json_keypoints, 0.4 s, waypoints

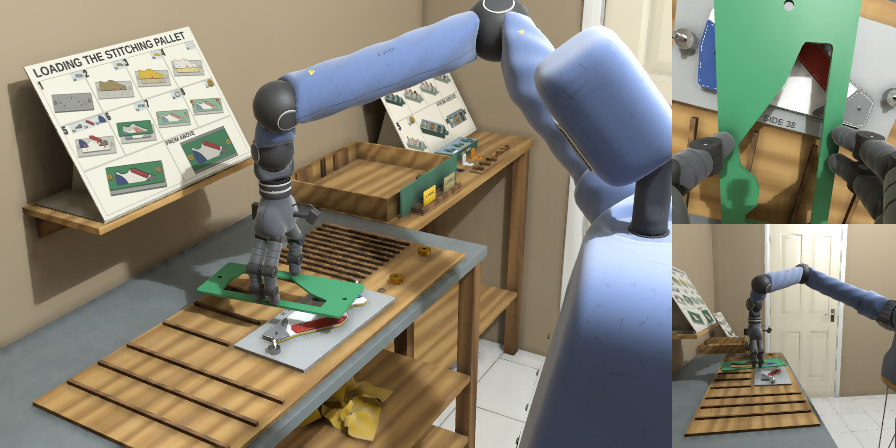R 771 -257 88, 1 0 -100, -17 99 0, 97, tips 0 -62 177, 15 58 178, -15 58 178. Base. Camera -132 906 826, 51 -77 -39, -84 -54 -3
{"arm": {"points": [770.4, -257.2, 208.4, 780.8, -315.0, 88.6, 761.4, -199.7, 88.3], "thumb": [0.0, -61.8, 176.6], "index": [15.2, 57.7, 178.4], "middle": [-15.2, 57.6, 178.4]}, "base": [0.0, 0.0, 0.000]}

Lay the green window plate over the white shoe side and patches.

{"arm": {"points": [738.8, -258.7, 208.9, 719.2, -305.5, 88.7, 758.3, -210.8, 89.1], "thumb": [0.0, -40.9, 175.7], "index": [15.2, 41.7, 177.3], "middle": [-15.2, 41.7, 177.9]}}
